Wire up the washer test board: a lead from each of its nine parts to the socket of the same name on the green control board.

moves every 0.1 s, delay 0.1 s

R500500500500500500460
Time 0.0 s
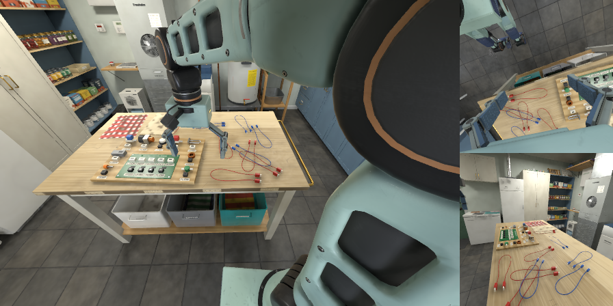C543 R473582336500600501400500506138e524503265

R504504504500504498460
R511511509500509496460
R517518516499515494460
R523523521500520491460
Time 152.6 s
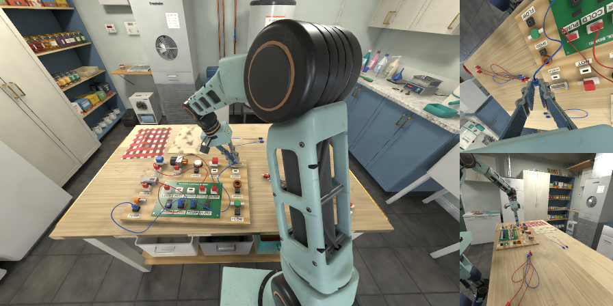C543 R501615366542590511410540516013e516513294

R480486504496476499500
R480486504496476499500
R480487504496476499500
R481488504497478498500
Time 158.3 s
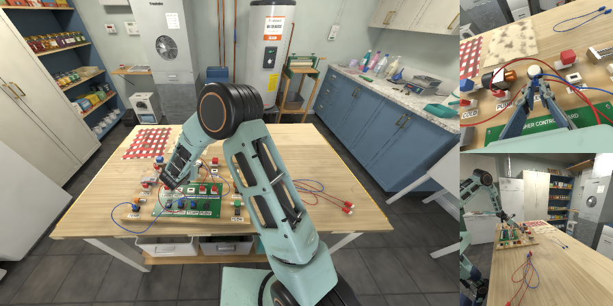C543 R451649383503566575600500496013e498533312

R500507500
R500510500
R501512500
R501514500
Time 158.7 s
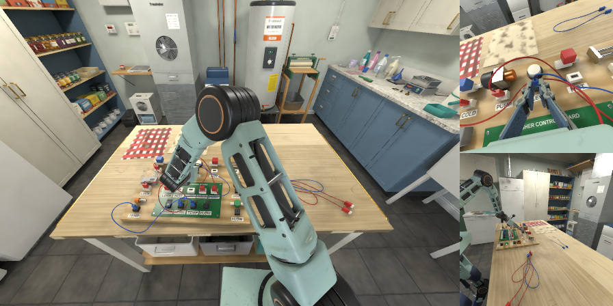C543 R451650383503565576600500496013e497534313

R501516500
R501516500
hold
R501507500
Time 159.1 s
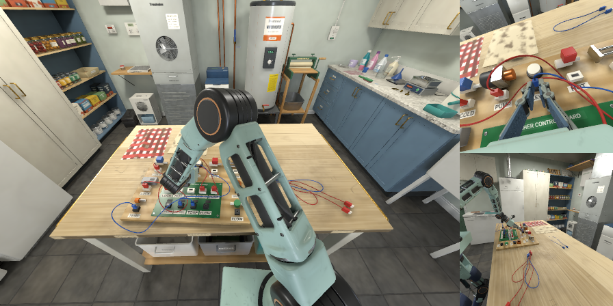C543 R451652383503564577600500496013e496536314

R501502500
R501501500
hold
hold
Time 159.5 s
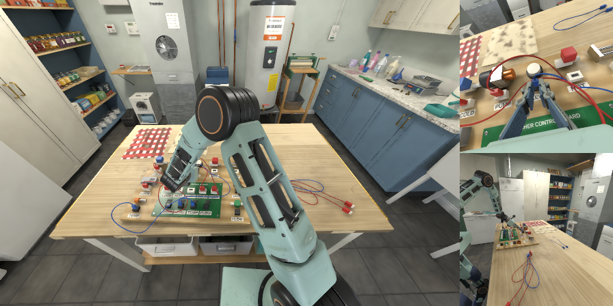C543 R451652383503565576600500496013e497535313

R501502499499500499512
hold
R500500500
hold
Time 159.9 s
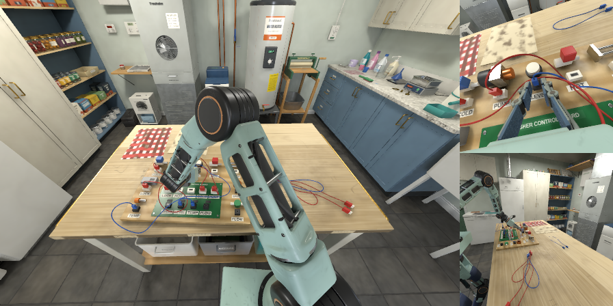C543 R451652382503566575600499496025e497535313

R499493494
R499483484
R500467478499501502500
R502453482498503504500
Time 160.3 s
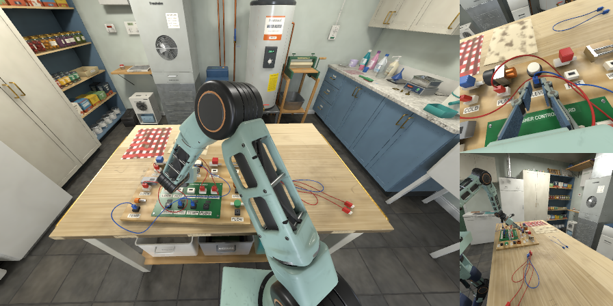C543 R451647378503566575600499496025e497532310

R509452490495506509500
R518463497492509515500
R527478503489512518500
R533490504487514519500
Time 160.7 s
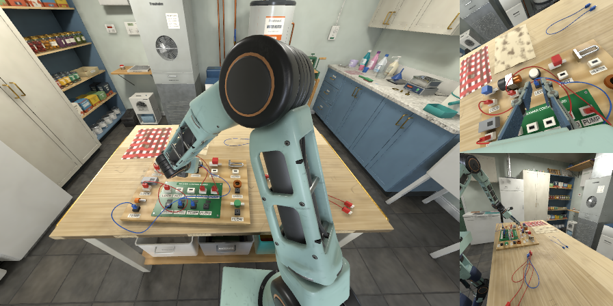C543 R457629374499573569598515486025e509517298

R537497505487515519500
R538499504488515517500
R539499505488516517500
R538499504489516517500
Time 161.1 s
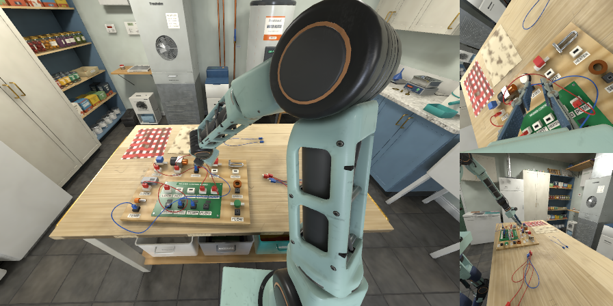C543 R473628376491583555585536460025e523511292

R541499505489518516500
R541499504489519516500
R541499504489519516500
R542500504490519516500
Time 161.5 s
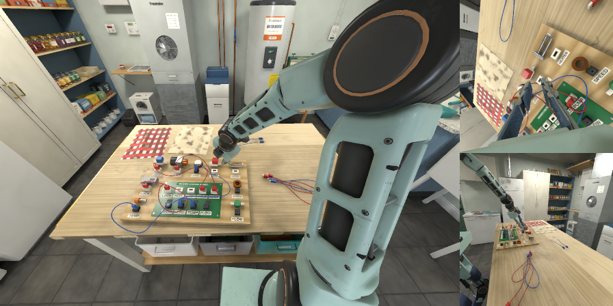C543 R490627378483588545560545434025e537510290

R543500504490519516500
R542500504491519515500
R543500504491519515500
R541500503491519516500
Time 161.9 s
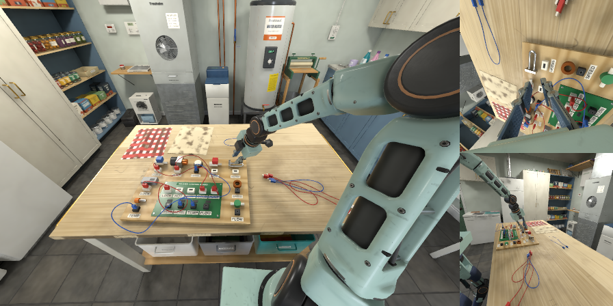C543 R508628379474589538527545415025e556513290

R543500503490519516500
R542500503490518516500
R540503503491517517500
R538507503491516518500
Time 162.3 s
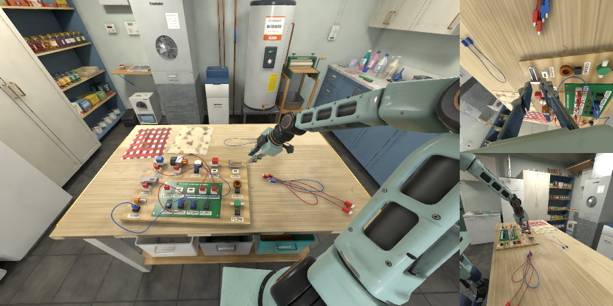C543 R527628380462586534492534406025e575520286

R537513503490516518500
R533518503489515518500
R528524503489513517500
R523531503490511514500
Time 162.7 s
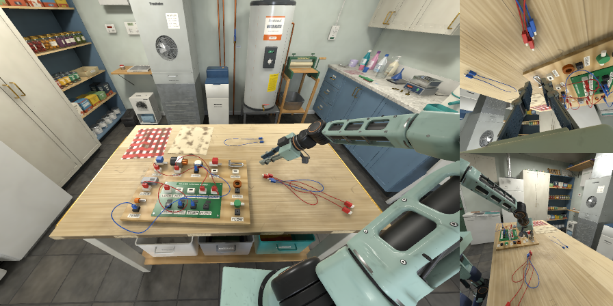C543 R542634382447578532463513408025e594533285

R515534502493507510500
R505529502497503504500
R500519501
R499508500
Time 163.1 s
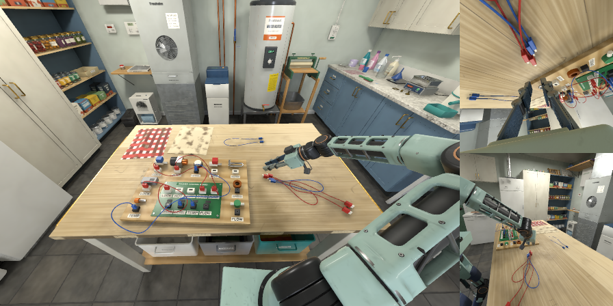C543 R547647382440574530455499411025e603547288

hold
R500500500
hold
R500503499500498500500
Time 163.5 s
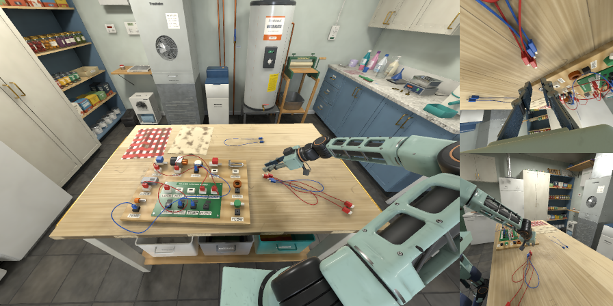C543 R547648383440574530455500411025e603548289

R501508497500494500500
R501514496500491500500
R500518496500490500500
R499519497500492500500
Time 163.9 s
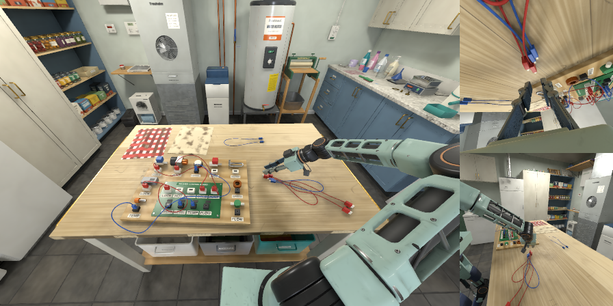C543 R547652381438574524464500407025e604552291

R499518498500495500500
R498515499
R498512500500499500500
R499507500
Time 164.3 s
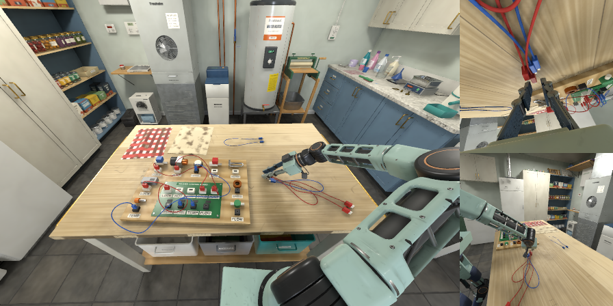C543 R547660380436574520470500405025e606559295

hold
hold
R500500500500500500475
hold
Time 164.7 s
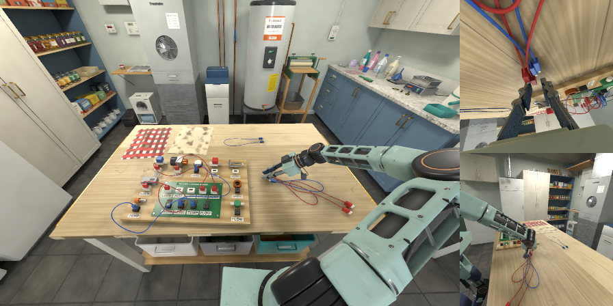C543 R546661381436574520470500405025e606560295

hold
hold
hold
hold
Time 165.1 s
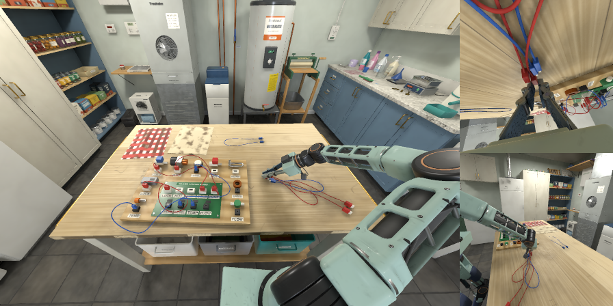C543 R546661381436574520470500404011e606560295

hold
hold
R497487498
R493475492500498500500
R487478476500494499500
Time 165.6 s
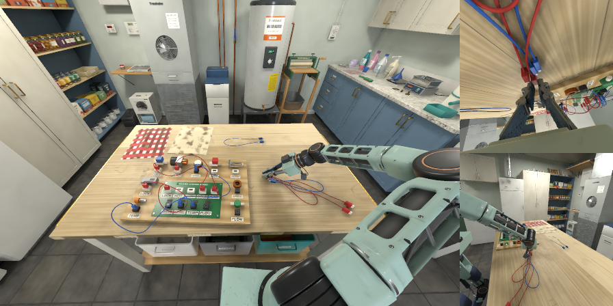C543 R546659380436574520470500405011e606558294

R481490462500491500500
R480502459500490501500
R483510464500491501500
R490515479
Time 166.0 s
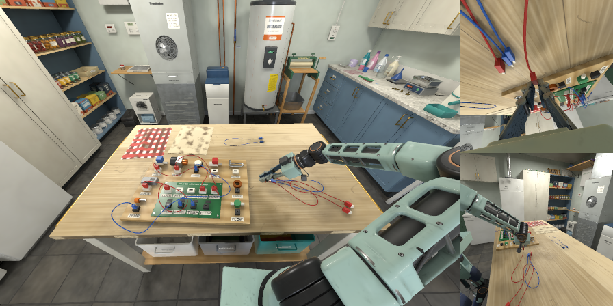C543 R539653367435574513481500402011e606551288

R497516493499498500500
R499511499
hold
hold
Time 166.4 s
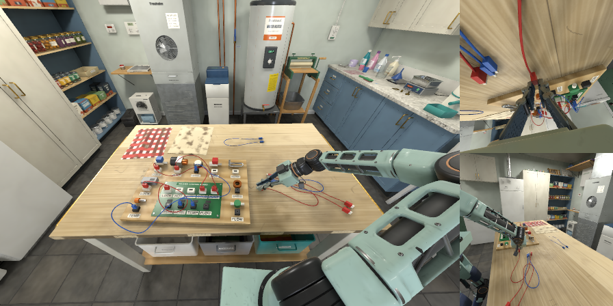C543 R536659361433574509486500401011e607554289

R500500500
R500501500
R500502500
R500503500
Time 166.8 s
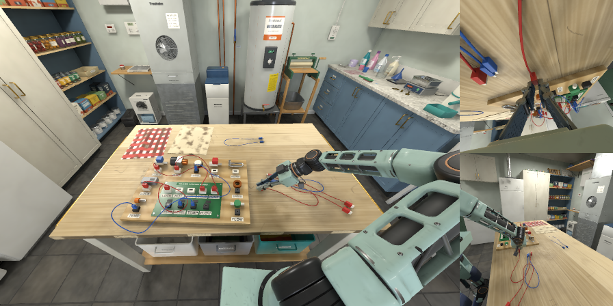C543 R536660361434574509486500401011e607554289

R500503500
R500503500
R500503500
R500503500
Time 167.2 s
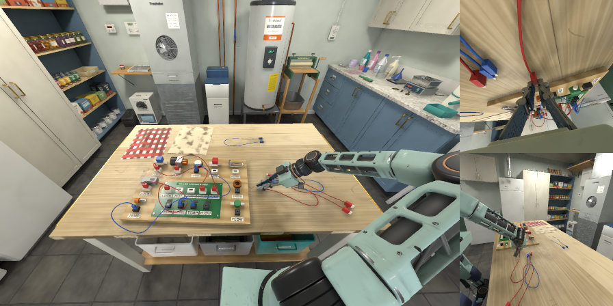C543 R536661361434574509486500401011e607555289

R500500500
hold
hold
hold
hold
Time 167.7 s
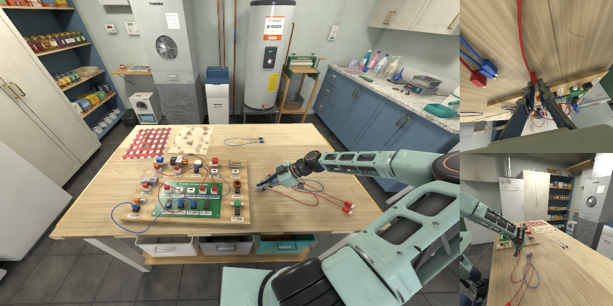C543 R536661361434574509486500401011e607555289

hold
R500500500500500500510
hold
hold
hold
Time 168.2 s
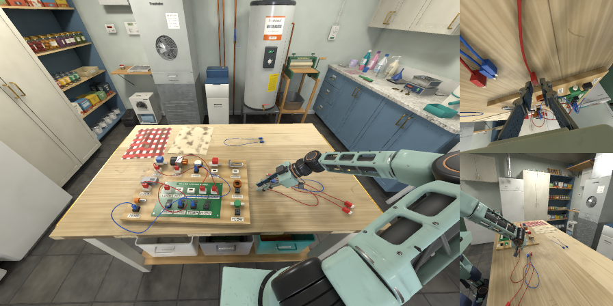C543 R536661361434574509486500401021e607555289

R502500500
R505501499
R508502499501499500500
R510503499
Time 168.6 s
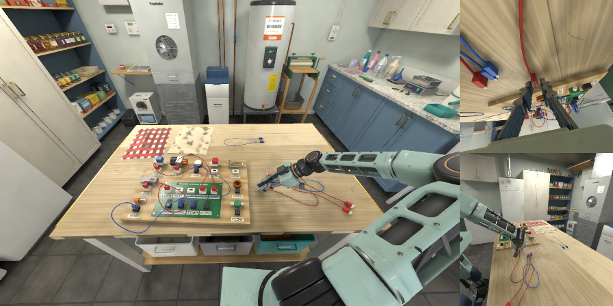C543 R538661361434574509486500401021e607555289

R509502499500499500500
R507502499
hold
R501500500
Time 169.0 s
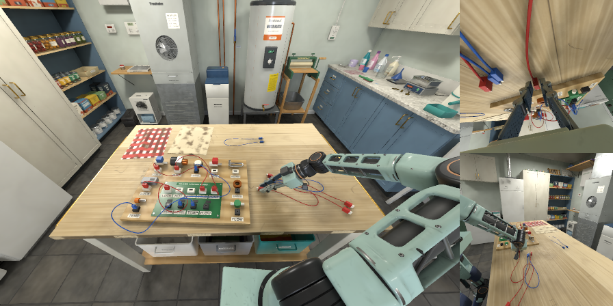C543 R541662360433574509487500401021e609557288

R500500500500500500479
hold
hold
hold
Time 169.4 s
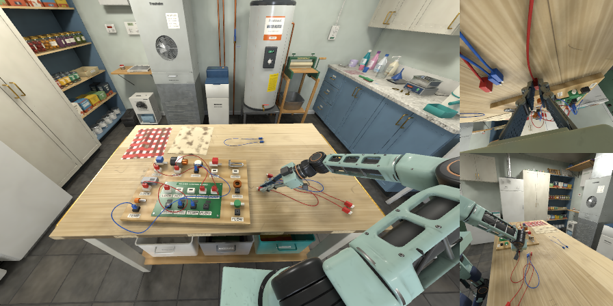C543 R541662360433574509487500401012e609557288

hold
hold
hold
hold
R500484500500500499500
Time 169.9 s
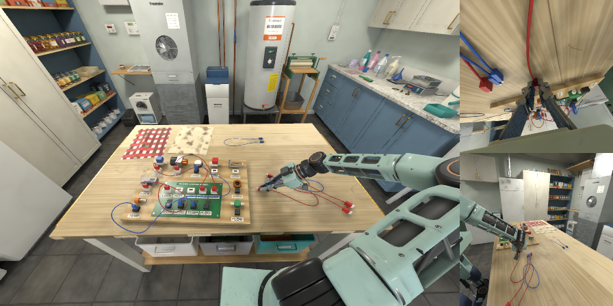C543 R541662360433574509487500401011e609557288

R499468501500500497500
R494459503500499489500
R488460506499499482500
R485464507497499476500
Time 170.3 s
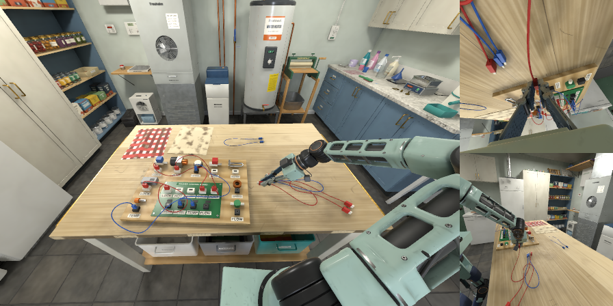C543 R539649361442581509488502401011e602545286

R484468508497499474500
R484471509498499474500
R484473509498499475500
R483474510498498474500
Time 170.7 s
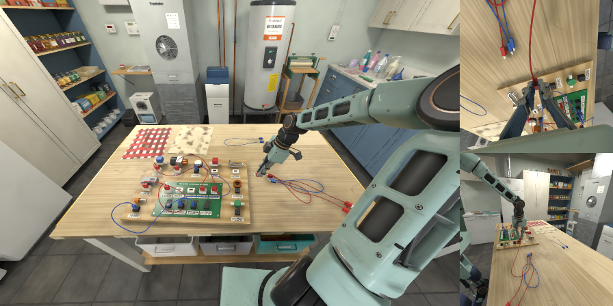C543 R533635365476597505490503401011e573520290

R481479512498498473500
R477489515498499474500
R473498518498499474500
R470502520498499474500
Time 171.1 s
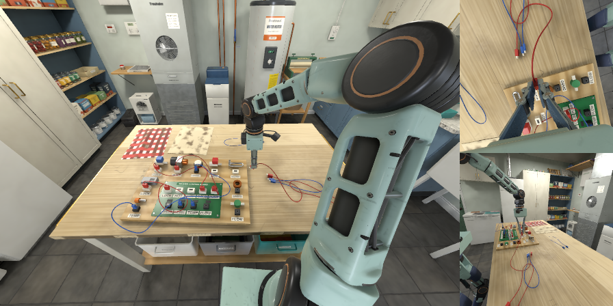C543 R524627371515599502493503400011e550516298

R470503520498499474500
R471504519498499474500
R470506519498498473500e444547541
R473511517497498474500
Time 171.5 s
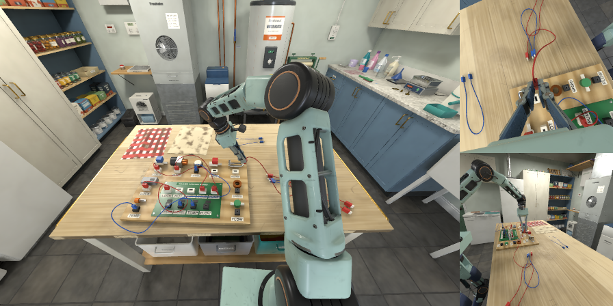C543 R511627379552585499494502400011e528528317

R478519513497499476500
R487528507499499485500
R495533502500499493500
R501525500
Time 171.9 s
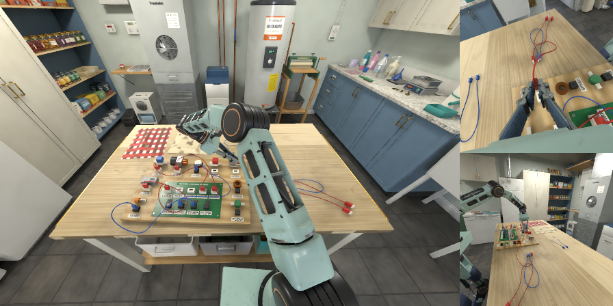C543 R503636384574567497496501400011e507550329

R501516500
hold
R500502499
hold
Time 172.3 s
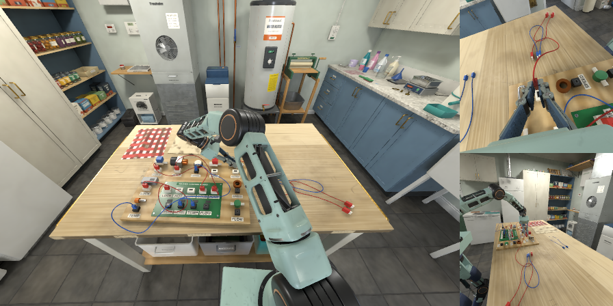C543 R503641384575567498496501400011e505555330

hold
hold
R498504502
R496507504499500500500
R496509504
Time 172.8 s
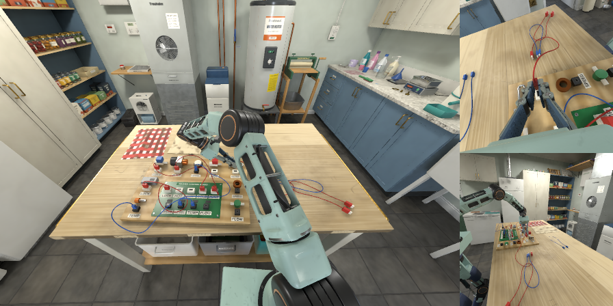C543 R502643385574567497496500400011e505555331

R496510503
R497510501
R499509500
R500508500
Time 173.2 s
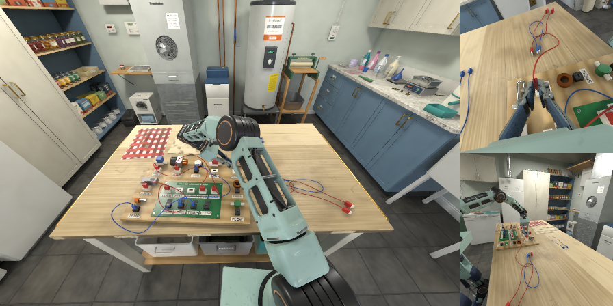C543 R501647386575567497496500400011e503560332

R500507501
R500506501
R500505500
R500505500
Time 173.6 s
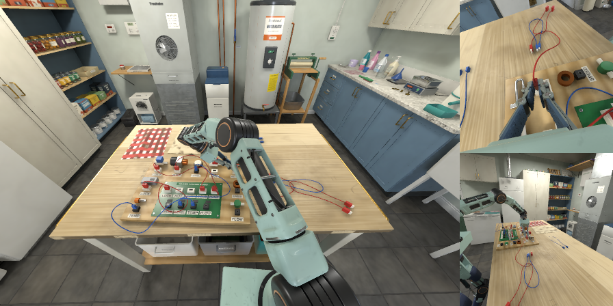C543 R501650386575567497496500400011e502562332

R500507500
R500510500
R500513500
R500515500
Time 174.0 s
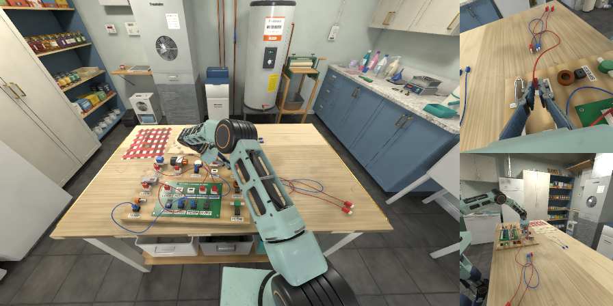C543 R501651387575566497496500400011e502563333

R500517500
R501516500
R500512500
R500508500
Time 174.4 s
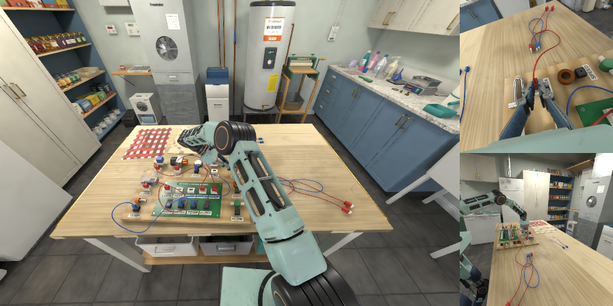C543 R501652387576565497496501400011e501564334

R500504500
R501503500
hold
hold
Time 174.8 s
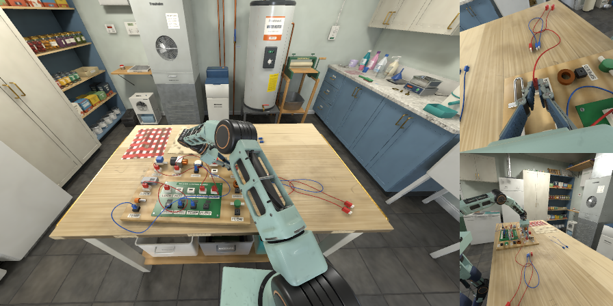C543 R501651386575566497496500400011e502563333

R500500500500500500500
hold
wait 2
R500500500500500500512
hold
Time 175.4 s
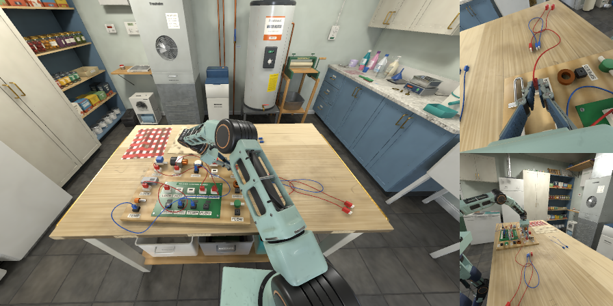C543 R501652386575566497496500400011e502563333

hold
hold
R496497500
R487489501500500501500
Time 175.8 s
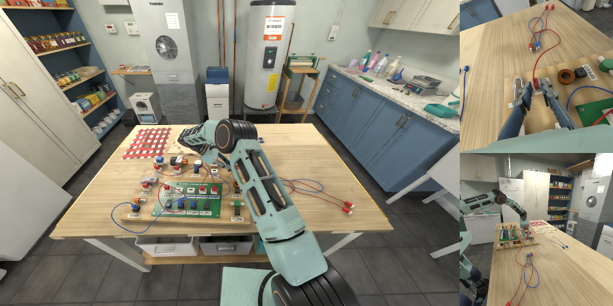C543 R501652386575566497496500400023e502563333

R480476501
R481460501500500501500
R491454499501500505500
R508457497504501514500
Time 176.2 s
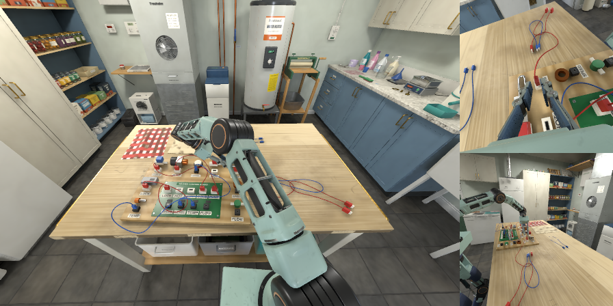C543 R494641386574567497496500400023e499560330

R526468494506502521491
R538484491506503523500
R542494490506503524500e567450470
R544498489506504524500e565457465
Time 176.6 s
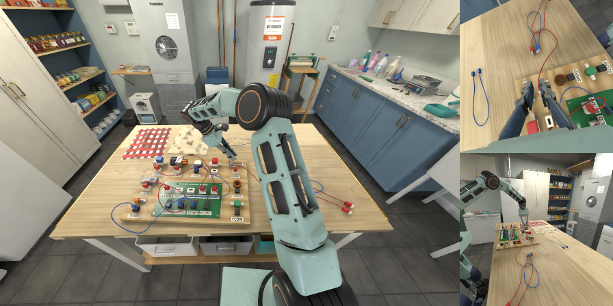C543 R503628384554584502494507400014e518535322

R544498489505504524500
R544500490505503524500
R544502490504503524500
R545504490504504524500
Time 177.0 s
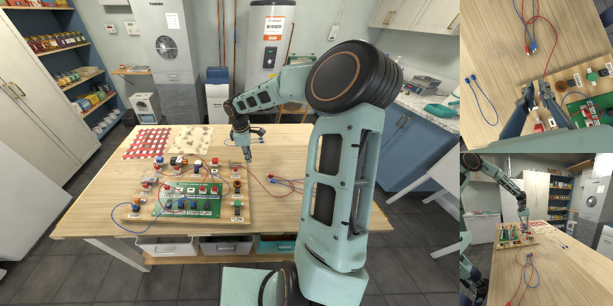C543 R522627379521597508486512402014e544519305

R545506491504504524500
R545509491504503524500
R544511491503503524500
R544512491503503524500
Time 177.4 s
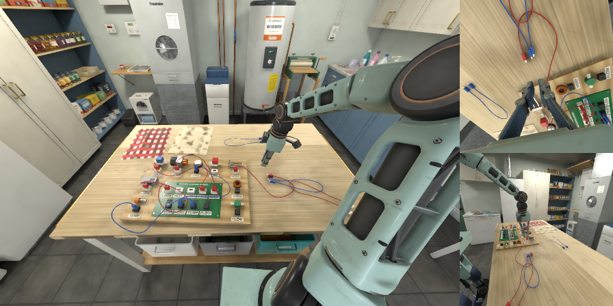C543 R542630375486598514477511403014e566517291

R544512491503503524500
R544514491503503524500e567548475
R540518491502503522500e560554478
R532526493501502518500
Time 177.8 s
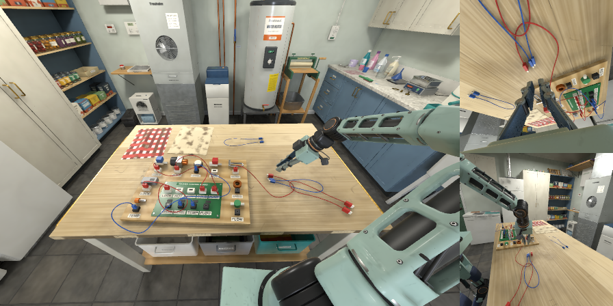C543 R560636371453586520470505405014e595532281

R519529496501501512500
R507528498501501506500
R501520499
R499510500
